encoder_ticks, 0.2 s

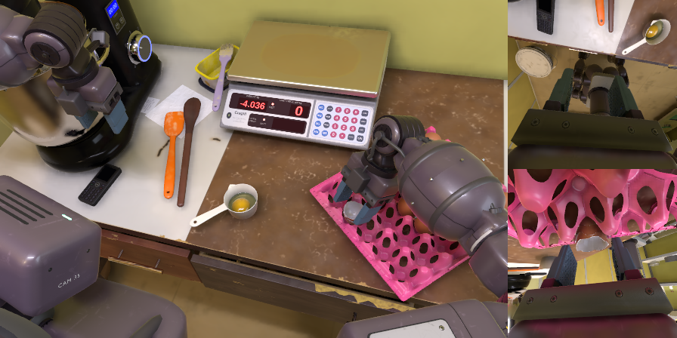R joints 67 70 -44 99 -75 92 -98, 617 -276 62, -38 33 -86, -66 -75 0, 52. L joints 110 73 -58 125 106 -98 80, 558 159 286, 0 0 -100, 0 -100 0, 52. Torso joints 127. Camera 150 -321 818, 54 28 -80, 30 -95 -13
2809,2850,1552,3179,1199,3090,938,52,3295,2876,1385,3474,3251,930,2956,52,127

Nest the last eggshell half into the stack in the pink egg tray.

2817,2856,1558,3180,1209,3100,940,52,3295,2876,1385,3474,3251,930,2956,52,127
